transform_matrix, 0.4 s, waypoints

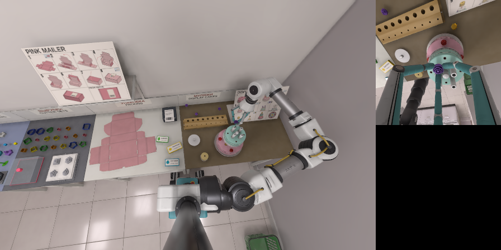R 441 -339 287, -15 10 -98, -67 -74 3, 21, tips 0 -17 199, 14 8 199, -15 8 199. Base. Camera 47 -12 1110, 42 -1 -91, -3 -100 -1
matrix: 0.727 -0.671 -0.145 0.441 -0.664 -0.741 0.096 -0.339 -0.172 0.027 -0.985 0.287; gripper: 0.021; thumb: 0.000 -0.017 0.199; index: 0.014 0.008 0.199; middle: -0.015 0.008 0.199
base: 0.000 0.000 0.000

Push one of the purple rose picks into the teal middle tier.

matrix: 0.702 -0.687 -0.187 0.437 -0.668 -0.727 0.162 -0.359 -0.247 0.012 -0.969 0.263; gripper: 0.006; thumb: 0.000 -0.010 0.196; index: 0.005 0.003 0.195; middle: -0.004 0.002 0.195
